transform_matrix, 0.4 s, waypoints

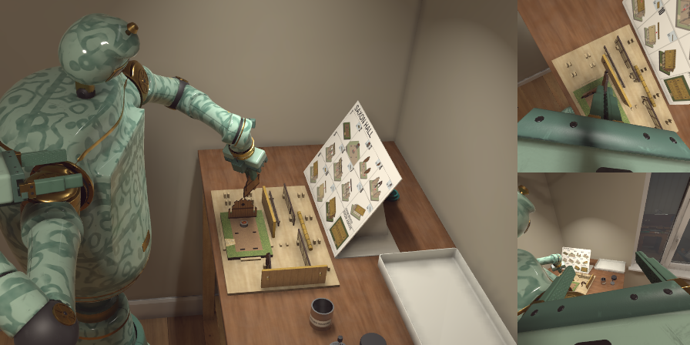R 108 -296 624, 84 53 -8, 53 -82 20, 110. L 350 380 173, 17 39 -91, 92 -40 0, 3. Base. Camera 500 -1187 1276, -7 82 -57, 99 11 5
right matrix: -0.045 0.534 0.845 0.108 0.214 -0.821 0.530 -0.296 0.976 0.205 -0.077 0.624; gripper: 0.110
left matrix: 0.364 0.916 0.170 0.350 0.830 -0.402 0.387 0.380 0.423 0.000 -0.906 0.173; gripper: 0.003
base: 0.000 0.000 0.000

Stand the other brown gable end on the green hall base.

right matrix: -0.046 0.534 0.844 0.108 0.214 -0.820 0.530 -0.295 0.976 0.205 -0.077 0.624
left matrix: 0.717 0.613 0.331 0.358 0.556 -0.790 0.258 0.295 0.420 0.000 -0.908 0.155; gripper: 0.000
